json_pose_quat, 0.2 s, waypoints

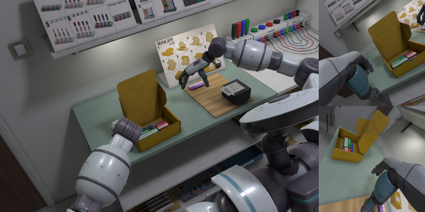R 858 -139 941, 8 -4 -100, 52 85 1, 114, tips 21 -10 153, 30 123 156, 6 125 155. L 622 362 996, 17 1 -99, -98 -5 -17, 59, tips 22 -18 153, 30 -98 155, 6 -98 155. Base. Camera -228 524 1879, 71 -29 -64, -46 -88 -11
{"right": {"position": [0.858, -0.139, 0.941], "rotation": [0.044, 0.269, 0.962, -0.008], "gripper": 0.114, "thumb": [0.021, -0.010, 0.153], "index": [0.030, 0.123, 0.156], "middle": [0.006, 0.125, 0.155]}, "left": {"position": [0.622, 0.362, 0.996], "rotation": [0.061, -0.724, 0.685, -0.057], "gripper": 0.059, "thumb": [0.022, -0.018, 0.153], "index": [0.030, -0.098, 0.155], "middle": [0.006, -0.098, 0.155]}, "base": [0.000, 0.000, 0.000]}

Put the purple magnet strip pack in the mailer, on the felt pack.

{"right": {"position": [0.938, -0.198, 0.940], "rotation": [0.044, 0.119, 0.992, -0.001], "index": [0.030, 0.125, 0.155]}, "left": {"position": [0.622, 0.362, 0.995], "rotation": [0.060, -0.724, 0.685, -0.056], "gripper": 0.060, "index": [0.030, -0.097, 0.155]}, "base": [0.000, -0.001, 0.000]}
